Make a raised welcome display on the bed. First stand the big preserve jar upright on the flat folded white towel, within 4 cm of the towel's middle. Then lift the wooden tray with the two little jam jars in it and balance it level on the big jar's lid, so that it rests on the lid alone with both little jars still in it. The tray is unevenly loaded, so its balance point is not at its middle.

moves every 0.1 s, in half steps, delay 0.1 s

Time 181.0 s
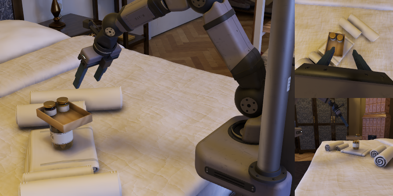C525 R449661627461582542573500568075e538574562

hold
hold
hold
hold
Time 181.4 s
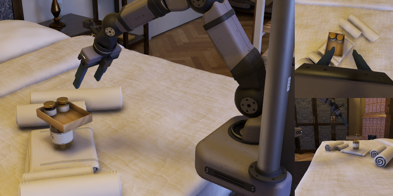C525 R449661627461582542573500568075e538574562

hold
hold
hold
hold
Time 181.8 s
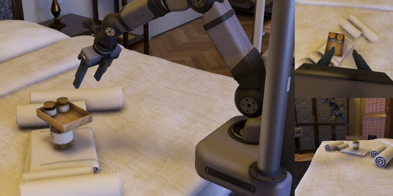C525 R449661627461582542573500568075e538574562

done
